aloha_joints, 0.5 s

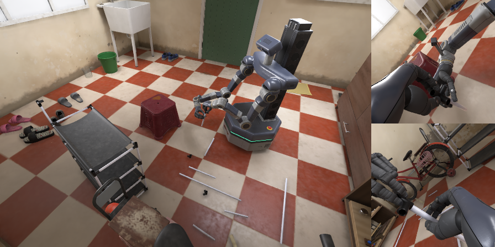R joints 7 34 -14 40 94 -84 -22, 501 15 310, -56 81 -15, 82 57 2, 7, tips 16 34 124, 24 55 125, 6 56 125, -10 43 56, -22 42 51. L joints -4 26 -4 102 39 -90 -43, 488 29 392, 16 -18 -97, -44 87 -23, 7, tips 14 -35 124, 24 -57 125, 7 -57 125, -10 -43 56, -22 -41 51. Torso joints 26. Base. Camera 859 1273 1392, -11 -73 -67, -99 14 1
[-0.066, 0.458, -0.062, 1.777, 0.680, -1.578, -0.743, 0.08, 0.014, -0.035, 0.124, 0.024, -0.057, 0.125, 0.007, -0.057, 0.125, -0.010, -0.043, 0.056, -0.022, -0.041, 0.051, 0.127, 0.602, -0.252, 0.705, 1.639, -1.462, -0.377, 0.07, 0.016, 0.034, 0.124, 0.024, 0.055, 0.125, 0.006, 0.056, 0.125, -0.010, 0.043, 0.056, -0.022, 0.042, 0.051, 0.026, 0.000, 0.000, 0.000]

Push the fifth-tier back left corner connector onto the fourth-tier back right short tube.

[-0.074, 0.460, -0.067, 1.778, 0.673, -1.575, -0.734, 0.00, 0.016, -0.056, 0.116, 0.020, -0.044, 0.119, 0.006, -0.048, 0.121, -0.010, -0.043, 0.056, -0.021, -0.041, 0.051, 0.128, 0.601, -0.253, 0.709, 1.639, -1.462, -0.374, 0.00, 0.022, 0.055, 0.116, 0.021, 0.042, 0.119, 0.006, 0.049, 0.121, -0.010, 0.044, 0.055, -0.021, 0.041, 0.051, 0.026, 0.000, 0.000, 0.000]
